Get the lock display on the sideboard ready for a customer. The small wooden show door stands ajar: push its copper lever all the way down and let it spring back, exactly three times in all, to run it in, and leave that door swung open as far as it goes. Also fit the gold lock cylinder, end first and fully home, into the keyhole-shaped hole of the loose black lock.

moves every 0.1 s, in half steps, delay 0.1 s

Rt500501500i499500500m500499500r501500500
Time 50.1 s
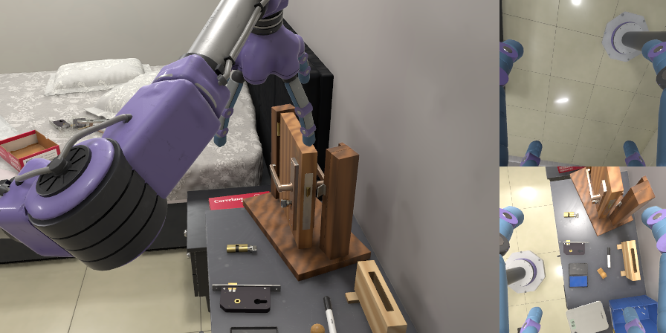C529 R507579452501591542570529434196t500390679i609500679m500609679r391500679 L277579515500600500591500458195t500610679i610500679m500390679r390500679

R496514509501504506500t500512500i488500500m500488500r512500500
R489538523500510513500
R484562539500516522500t500510499i489500499m500489499r511500499
R479578551502520530500t500506499i490500499m500490499r510500499
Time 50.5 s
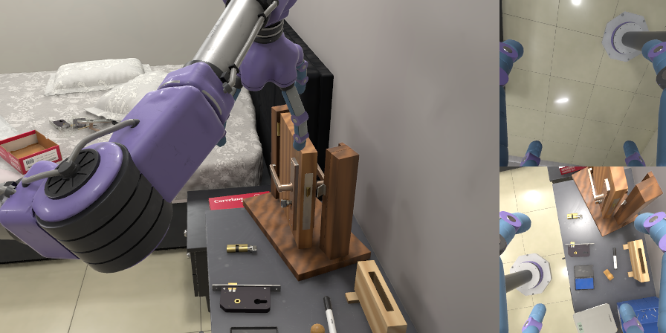C529 R505587457495591542562536430175t500403679i597500679m500597679r403500679 L277579516500600500591500457195t500610679i610500679m500390679r390500679

R478586554503524532500t500505500i489500500m500489500r511500500
R479590551504526534500t500506500i488500500m500488500r512500500
R481588550504526534500t500507500i487500500m500487500r513500500
R483588551504524534500t500508500i488500500m500488500r512500500
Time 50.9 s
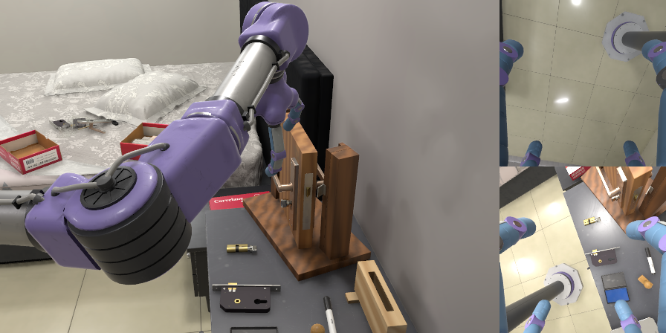C529 R500606468481586546537550422153t500410679i583500679m500583679r417500679 L278579515500600500590500457195t500610679i610500679m500390679r390500679

R485588550503524532500t500508500i488500500m500488500r512500500
R489586548506526533500t500509500i488500500m500488500r512500500
R490584547507526532500t500509500i488500500m500488500r512500500
R490584547509526531500t500510500i488500500m500488500r512500500
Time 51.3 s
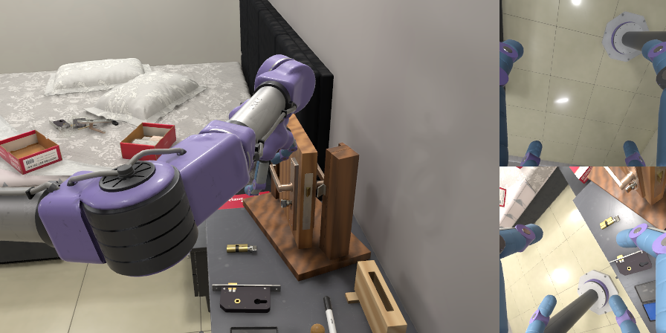C529 R497624478469578554508558419128t500421679i568500679m500568679r432500679 L278579515500600500591500457195t500610679i610500679m500390679r390500679

R490582547510528529500t500510500i488500500m500488500r512500500
R491580545512528528500t500512500i488500500m500488500r512500500
R490578543514530527500t500512500i488500500m500488500r512500500
R487574540514530527500t500512500i488500500m500488500r512500500
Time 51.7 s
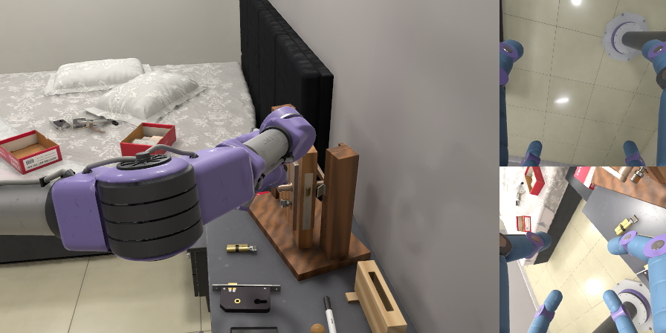C529 R494641488465566566478563426099t500435679i554500679m500554679r446500679 L277579516500600500591500457195t500610679i610500679m500390679r390500679

R487570536514530524500t500512500i495500500m500495500r505500500
R489564530513532521500t500512500i496500500m500496500r504500500
R489558523512532519500t500508500i499500500m500499500r501500500
R489552519510530515500t500503499i490500498m500490498r510500498
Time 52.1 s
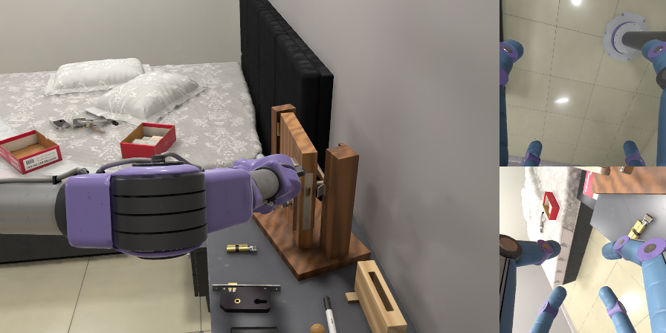C529 R491655495472554579451563440078t500450679i548500679m500548679r452500679 L277579515500600500591500457195t500610679i610500679m500390679r390500679

R492546515509530513500t500503500i499500500m500499500r501500500
R493540508508530512500t500506499i492500498m500492498r508500498
R493538504505530511500t500502501i503500501m500503501r497500501
R495534503505532511500t500501501m500503501
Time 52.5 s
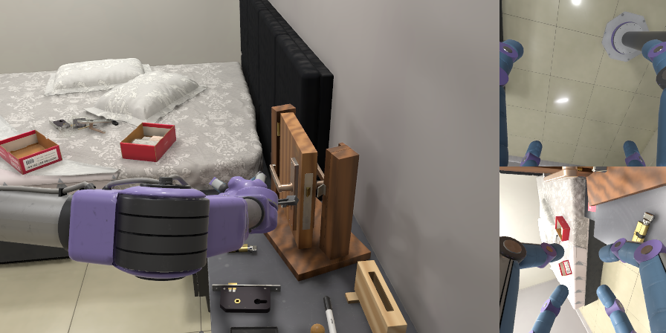C529 R490664497485547587433560456068t500454678i542500678m500542678r458500678 L278579515500600500591500457195t500610679i610500679m500390679r390500679

R498534501504534512500
R498532496501536511500
R499528494499536512500
R499526494497538513500r499500500
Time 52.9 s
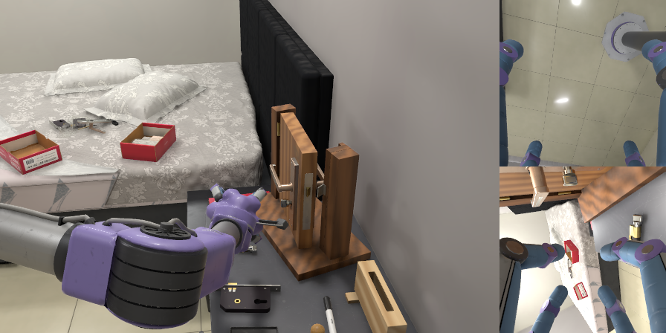C529 R490671497505546589419554477073t500454679i546500679m500546679r455500679 L277579516500600500591500457195t500610679i610500679m500390679r390500679

R499522494495534512500
R498520496492528511500
R500520500490528512500
R496524502487532518500
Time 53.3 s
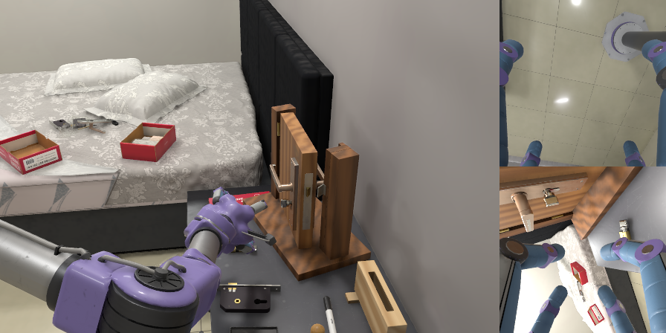C529 R492675495521550584412547494073t500454679i546500679m500546679r454500679 L277579516500600500590500457195t500610679i610500679m500390679r390500679

R493524504484534522500
R499522507481532521500
R505522509481532521500
R506522512480530523500
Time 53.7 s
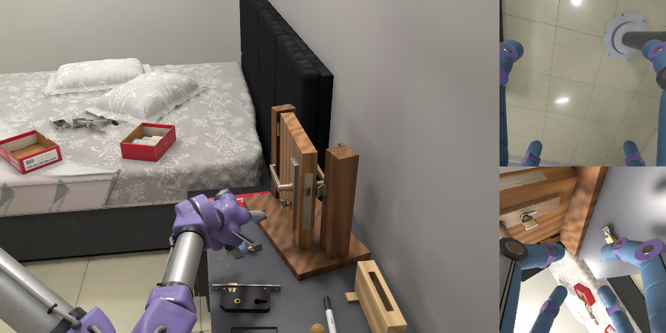C529 R492680496530564571406532511073t500454679i546500679m500546679r454500679 L277579515500600500591500457195t500610679i610500679m500390679r390500679

R506524517479530524500
R508526521479528524500
R510528524478528522500
R512530528476528523500
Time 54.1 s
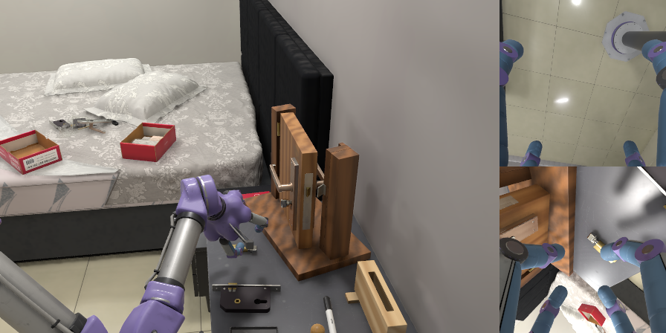C529 R493686500529579554405517526073t500454679i546500679m500546679r454500679 L277579515500600500590500457195t500610679i610500679m500390679r390500679

R513530529474528524500
R513530529474528524500
R513530529476526523500
R514532531475526522500
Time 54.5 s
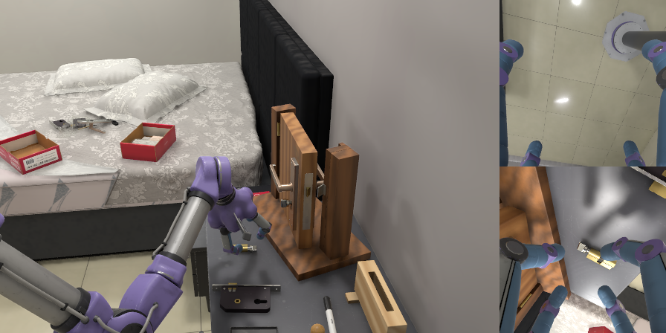C529 R494693506521592534409505542073t500454679i546500679m500546679r454500679 L277579516500600500590500457195t500610679i610500679m500390679r390500679

R513532529473528522500
R512530528475528522500
R510528524476528519500
R505524520478526518500
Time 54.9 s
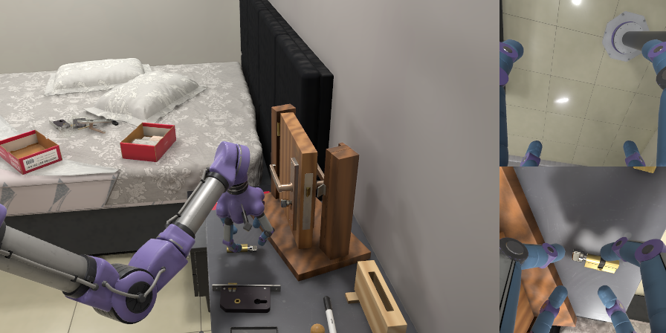C529 R496700511509599514419499559073t500454679i546500679m500546679r454500679 L277579515500600500590500457195t500610679i610500679m500390679r390500679

R501518515479522515500
R500512509483518511500
R498508505490512507500
R501504502495506503500
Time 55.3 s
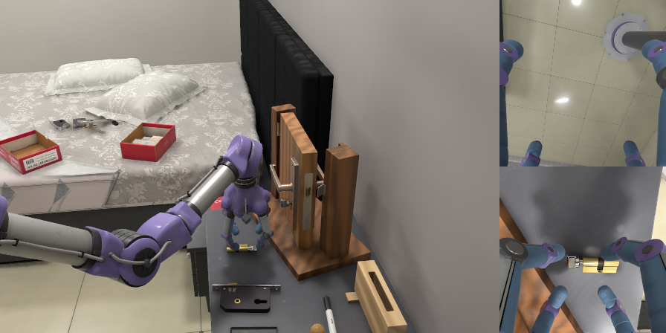C529 R496703514500600501428499570073t500454679i546500679m500546679r454500679 L277579516500600500590500457195t500610679i610500679m500390679r390500679

hold
R500500500
hold
R500504500t500502500i499500500m500499500r501500500
